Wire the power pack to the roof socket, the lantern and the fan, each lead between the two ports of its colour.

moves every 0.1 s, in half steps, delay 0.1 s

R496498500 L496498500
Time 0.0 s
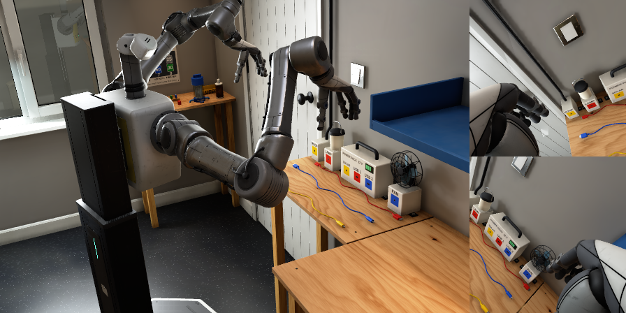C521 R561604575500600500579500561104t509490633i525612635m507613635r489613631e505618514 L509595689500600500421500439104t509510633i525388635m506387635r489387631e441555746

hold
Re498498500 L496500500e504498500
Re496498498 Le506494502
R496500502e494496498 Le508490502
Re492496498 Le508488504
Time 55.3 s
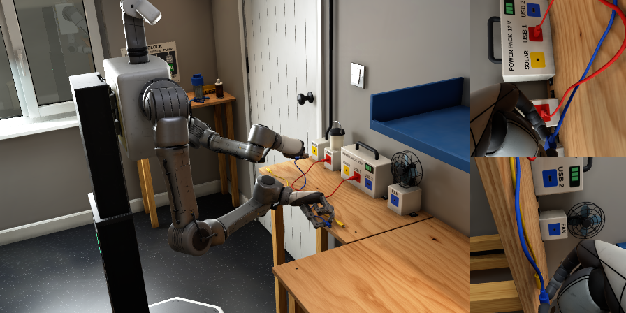C521 R561700597547561436588469535000t518540622i519563624m507548569r489546561e453680560 L551687708524565572405500532004t517463622i518434624m507452571r489455563e447661733

R503510503500502500500
R503510503
R502510501
R502508501
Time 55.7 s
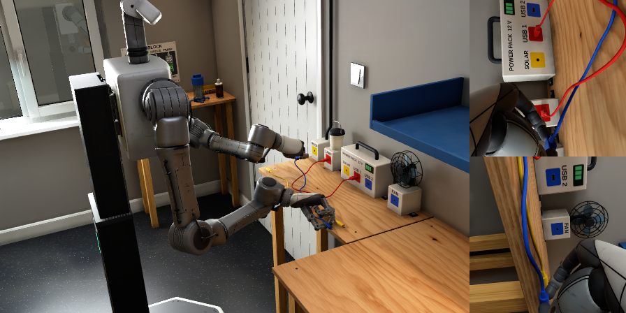C521 R562703597546561436589469534000t518540622i519563624m507547571r489545563e453681561 L551687708524565572405500532004t517463622i518434624m507452571r489455563e447661733

R502508501
R502512501 Lm500500501r500500501
R502512501t501506498i501495498
Rt501507498i501494498m500501499r500501499
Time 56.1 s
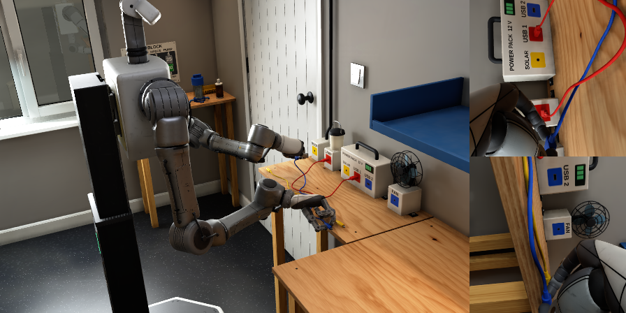C521 R562703598546561436589468534000t518539622i519563623m507547571r489545563e454680561 L550686708525565572405501532004t517463622i518434624m507452572r489455564e447661733

Rt501507498m500501498
R498504499t501508497i501493497r500501498
R496496499t501508497
R492486498t501508498m500500499
R490480497t501508498
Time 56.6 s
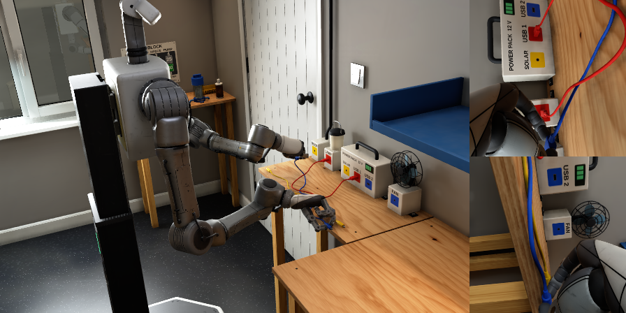C521 R562703598546561436589469534000t518540622i519563624m507548569r489546561e453681561 L551687708524565572405500532004t517463622i518434624m507452572r489455564e447661733

R492484498t500505498i501495498
Rt500503499i500497499m500500501r500500501
Rm500500502r500499502
Rm500499503
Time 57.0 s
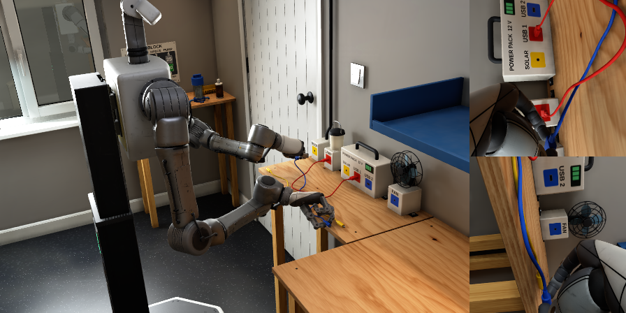C521 R561701597546561436589469534000t518539622i519563624m507548569r489546561e453681561 L551687708524565572405500532004t517463622i518434624m507452572r489455564e447661733

R498496499t500505498i501495498m500499503r500499502 L498496499t500495498i501505497
R498480499t501509497i502491496 L502486494500502500500t501491497i502509496
R502462501500498500500t501513495i502487494m500501499r500501500 L508474488500504500500t501487495i502513494m500500499r500500499
R510446503499490502500t501513495i502487493m500501498r500501498 L517464478500510500500t501487495i502513494m500500497r500499498
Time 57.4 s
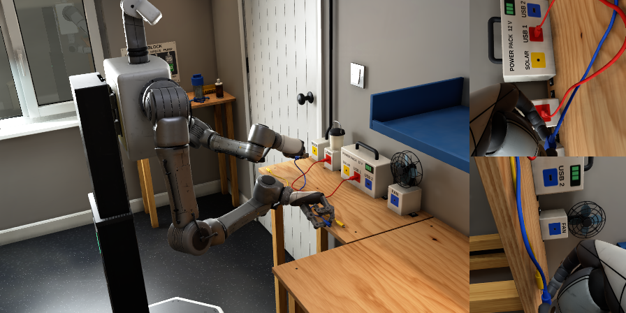C521 R561698597546561436589469535000t518540622i519563624m507547572r489545563e453681561 L551685707525565572405500533003t518462622i519434624m507452572r489455564e448661733

R518438503497482503500t501513495m500501497e529492475 L525460468499516502500t501487495r500499497
R526444504496472505500t501515494i503486493r500500498e537486457 L527466462497520501500t501487495m500499498
R530460505496466505500t501518492i503484491e538482445 L527476462497522501500t501487495m500499499
R529470507496462505500t502520491i504481490 L523484465497522501500t501487495
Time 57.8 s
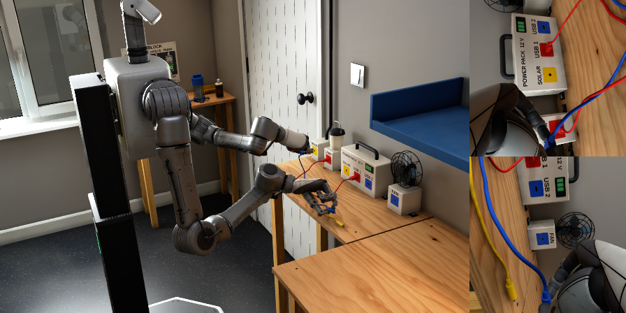C521 R566687598554561443583473549000t518540622i519562623m507549568r489546561e459678553 L557678701533566568410500544003t518462622i518434624m507452569r489454561e454657733

R529478507496460505500t502523489i504479487 L523488467498522499500t501487495m500500499
R532486506496460507500t503526487i505476485m500500499r500501500 L522494471498522499500t501487495r500500499
R532490506496462507500t503528485i506474483 L522498471497522501500t501486495i502514494
R532492506496462505500t503528486 L522502471497522501500t501486495
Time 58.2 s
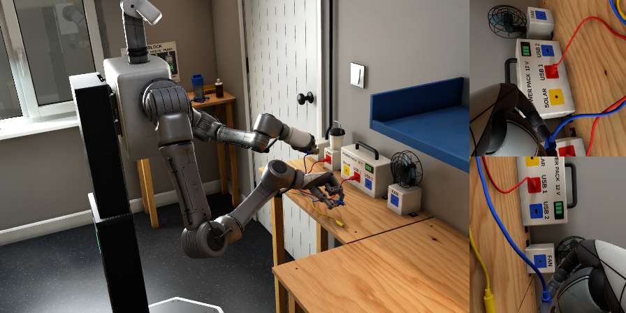C521 R574683600566562457567479571000t518540622i519562623m507549568r489547560e469671539 L563676693543566561418500558003t518462622i518434624m507451568r489454560e457654734

R531494508494462505500t503528486 L522502471497520501500t501486495
R534498506494460505500t503528485 L519502472497520501500t501483494i503517492
R534500506494460505500t503528485 L519504474497522501500t501484494i503516492
R534504506495460503500t503528485 L520506475497520501500t501486495i502514494
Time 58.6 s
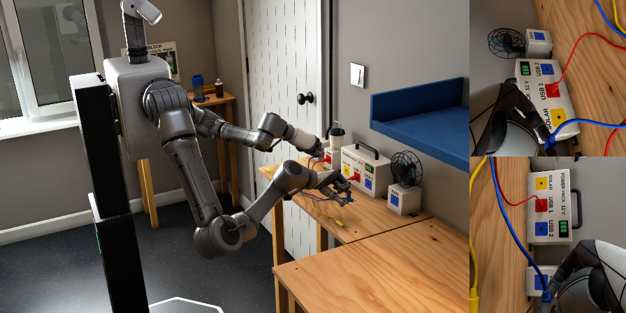C521 R581683603573563474544484588000t518540622i519562623m507548567r489547561e480659526 L568677687551568554428499569003t518462622i518435624m507451568r489454560e460651734

R536504507495462503500t503528485 L520506475497520501500t501483493i503516492
R536506507493462502500t503528485 L519510474497520501500t502484493
R536508507493460502500t503528485 L520510477497520501500t501483493
R536510507493460502500t503528485 L520510477497520501500t501484493
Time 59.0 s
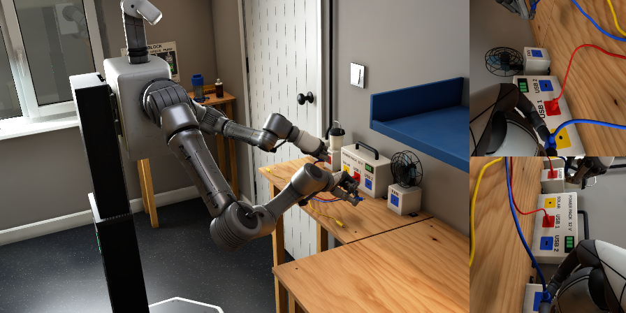C521 R589684605577563492518490598000t518540622i519562623m507548567r489547561e493645517 L573680681557569545439499579003t518462622i518435624m507451568r489454560e464648734

R537510508493460502500t503528485 L520510475497520501500t501483494
R539512508493462502500t503528485 L520514475497520501500t502480492i504519490
R541514509493462502500t503528485 L522516477497520501500t502478490i504521488
R543516509493462502500t503528485 L522516477497520501500t503475488i505524486
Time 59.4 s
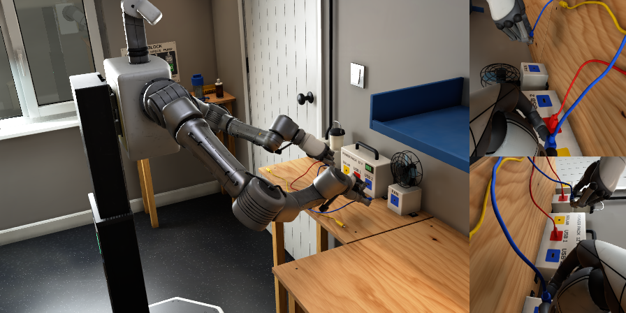C521 R598687608576564511490495599000t518540622i519562623m507548567r489547561e510626517 L579683675562570535451499587003t518462622i518435624m507451568r489454560e469644733

R546518508492462500500t503528485 L524518478497520501500t503473487i505526484
R546518508494470500500t503528485 L524520482498516499500t503473487
R543518509496480501500t503528485 L521518486500510500500t503473487
R534512511498490499500t503528485 L513514492500506500500t503475488i505524486
